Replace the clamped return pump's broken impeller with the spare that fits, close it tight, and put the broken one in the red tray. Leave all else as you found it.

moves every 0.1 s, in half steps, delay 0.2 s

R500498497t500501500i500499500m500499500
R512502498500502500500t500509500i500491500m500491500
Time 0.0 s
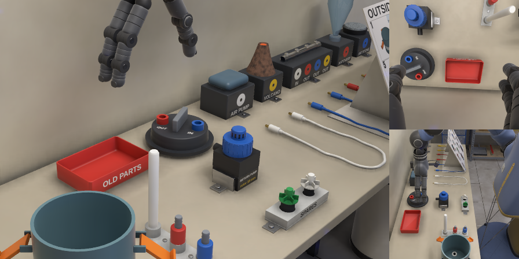C527 R487593494500600500433500426152t500408677i515590678m485590678e587490542

R528510500500504500500t500512500i500488500m500488500
R542516502500506500500t500511500i500489500m500489500
R545518502500508500500t500509499i500490499m500490499
R545518502500508500500t500507500i500489500m500489500
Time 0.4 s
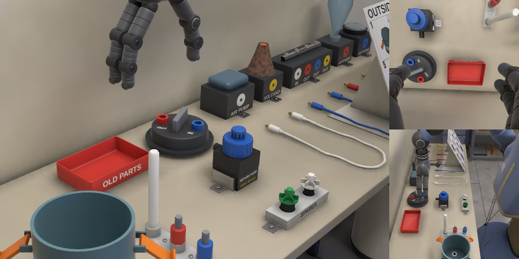C527 R492595495500600500431500427136t500420677i515579679m485579679e590491546

R545518502500508500500t500506500i500489500m500489500
R545518502500508500500t500506500i500489500m500489500
R545518502500508500500t500507500i500489500m500489500e518506529
R544518500502508499500t500507500i500489500m500489500
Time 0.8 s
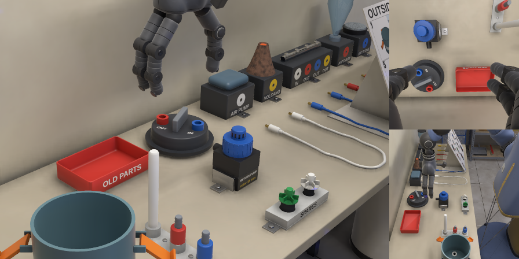C527 R502600496500600500427500432116t500428677i515566678m485566678e595493555

R545518502502508499500t500508500i500489500m500489500
R547518501499508498500t500508500i500489500m500489500
R545518502499508498500t500509500i500488500m500488500
R545518502500508500500t500509500i500488500m500488500
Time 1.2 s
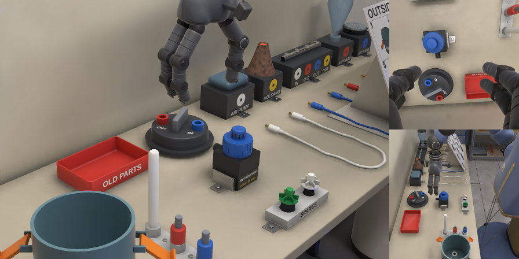C527 R512604497500600500423500436094t500437677i515553678m485553678e599494561

R544518500500508500500t500509500i500495500m500495500
R545516502500508500500t500509500i500495500m500495500
R545518502502508499500t500510500e520508525
R540520501500508497500t500500499i500498500m500498500e515510521
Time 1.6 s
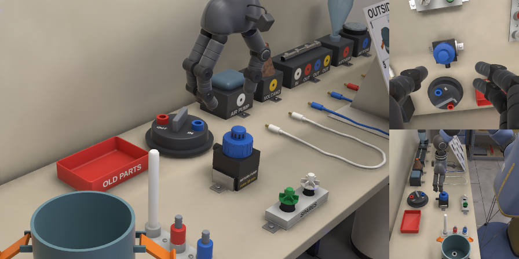C527 R522608498499600500419499441073t500447677i515543678m485543678e604496568

R530524499499508498500t500508499i500492499m500492499e508514519
R517520499t500504500i500499500m500499500e503514516
R509508498500502500500t500505500i500501500m500501500e499508508
Rt500502500
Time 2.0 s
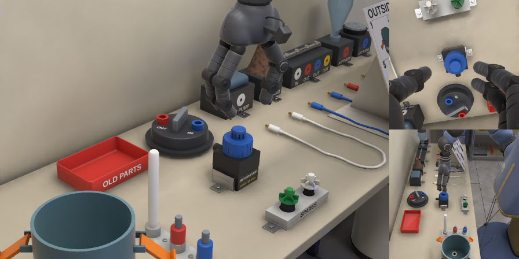C527 R528613498500600500416500445061t500455676i515538678m485538678e606498571

Ri500502500m500502500
Rt500501500
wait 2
R499496496
hold
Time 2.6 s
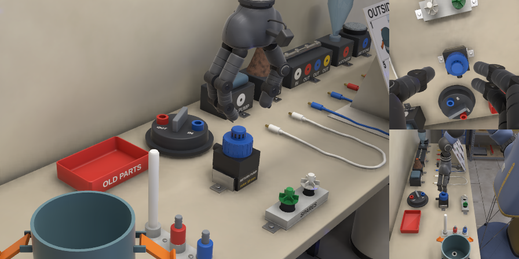C527 R529613498500600500416500446062t500457676i515541678m485541678e606498572

hold
R500504497
R493526498
R487550500502500499500
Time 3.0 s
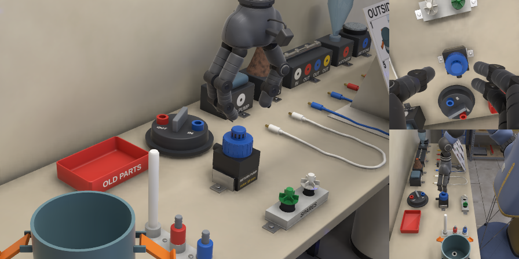C527 R528613498500600500416500446062t500457676i515541678m485541678e606498572

R487566500
R493566498t500504500i500496500m500496500e469538510
R497552497t500505500i500495500m500495500e479530509
R500536497t500505500i500495500m500495500e488522507
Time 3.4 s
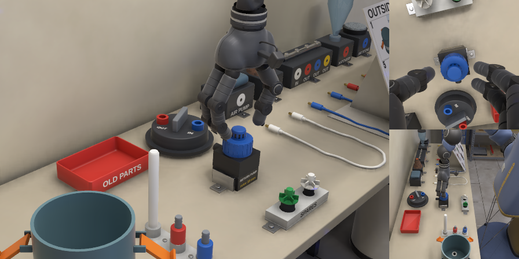C527 R526626498501600500416501446061t500458676i515541678m485541678e599506573

R502516496t500505500i500495500m500495500
R500504497t500505500i500495500m500495500
Rt500499500i500495500m500495500
Rt500499500i500495500m500495500
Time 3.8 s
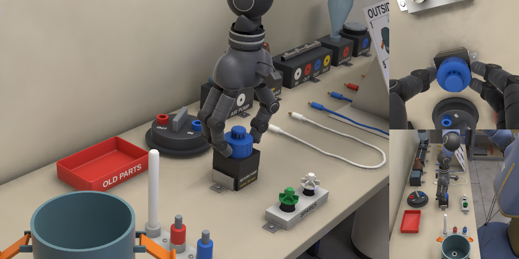C527 R526631498500600500416500446050t500462677i515535678m485535678e597508573

Ri500495500m500499500
Rt500502500i500499500m500499500
R502498499t500513497i500492498m500491498
R502498499500498500500t500525493i500484495m500482495
R500498497500492500500t500531489i500477492m500476492
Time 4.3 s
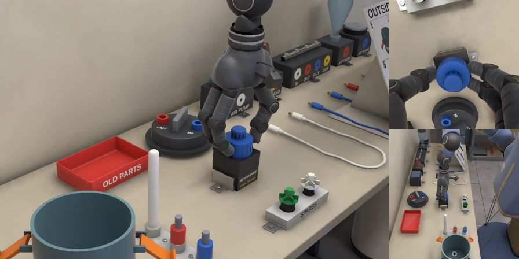C527 R526631498500600500416500446048t500461677i515531679m485532678e597508573

R500498497500484500500i500477492
R500498497500478500500t500530489i500476492m500476492
R500496497500476500500
R500496497500482500500
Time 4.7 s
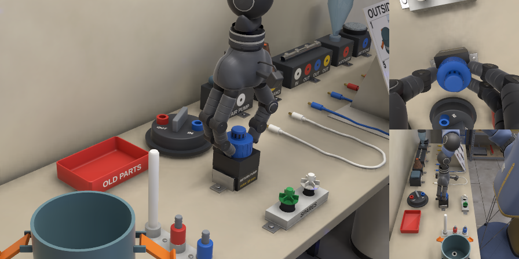C527 R526631499500600500420500439044t500464676i515530678m485531678e597508573

hold
hold
hold
hold
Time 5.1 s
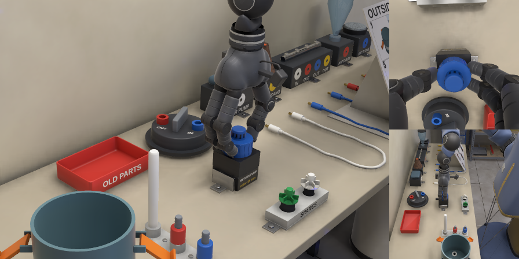C527 R526631499500600500426500432044t500464676i515530678m485531678e597508573

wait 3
R499496496502476499500
R499496496502450499500e501486492
R500496497500432500500
R500494497500418500500e507480489
R500494497500410500500
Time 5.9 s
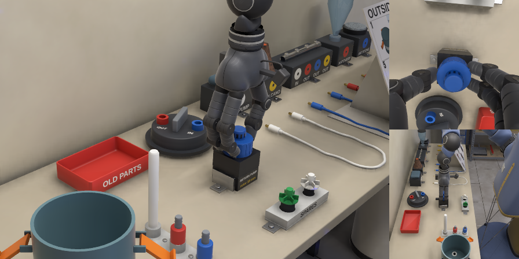C527 R526631499500600500444500417044t500464676i515530678m485531678e598506572

R499496496500406500500e506478482
R499494496500404500500
R499494496503402500500
R499496496502402499500e503478482
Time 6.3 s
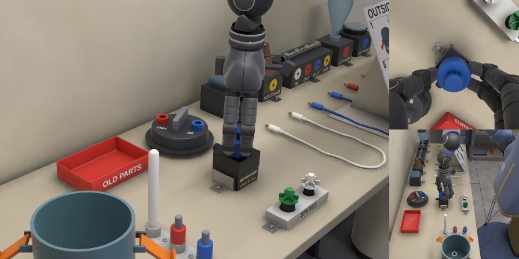C527 R526631499500600500508500400044t500464676i515530678m485531678e599501568

R499494496500402500500
R499494496500402500500e509476482
R499494496500404500500
R499494496500404500500e506476479
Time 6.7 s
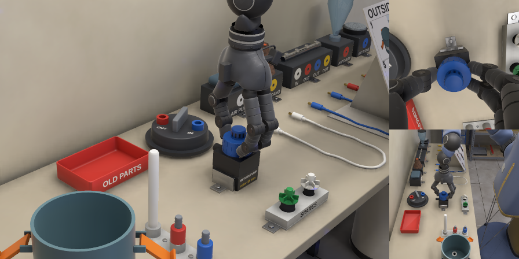C527 R526631499500600500572500431044t500464676i515530678m485531678e600496565

R499494496500402500500
R499494496501402502500
R499494496501402502500e507478477
R499494496500402500500
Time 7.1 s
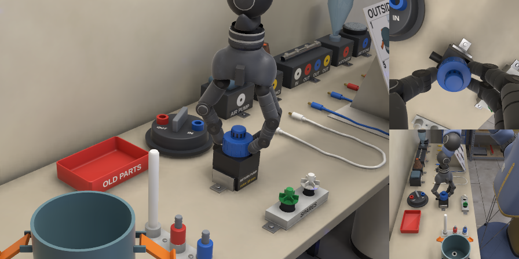C527 R526631499501600500600499496044t500465676i515530678m485531678e602491560

R499494496500404500500e505478475
R499494496500404500500
R499494496500402500500
R499494496500402500500e505478475
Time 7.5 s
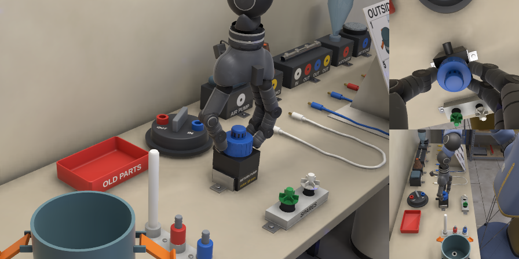C527 R526631499500600500578500563043t500465676i515530678m485531678e603486554

R499494496500404500500
R501494494500404500500
R499494496500414500500t500520495i500484496m500484496e507482477
R499494496500448500500t500504499i500496499m500496499
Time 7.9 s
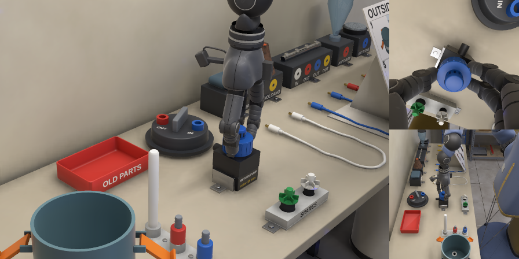C527 R526631499500600500517500599043t500465676i515531678m485531678e604481549

R499494496500478500500t500499500i500501500m500501500
Rt500497500i500502500m500502500
R500496497500512500500t500496500i500502500m500502500
R500498497500550500500t500495500i500506500m500506500
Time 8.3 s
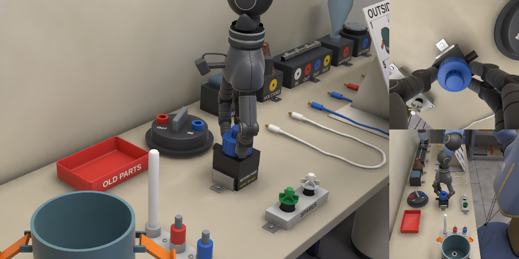C527 R526630499500600500483500599047t500463676i515533678m485533678e605479546

R500498497500584500500t500494500i500509499m500508499e494522528
R500498497501598502500t500497500i500509499
R500498497501600502500i500504500m500503500e493524529
R500500497500600500500
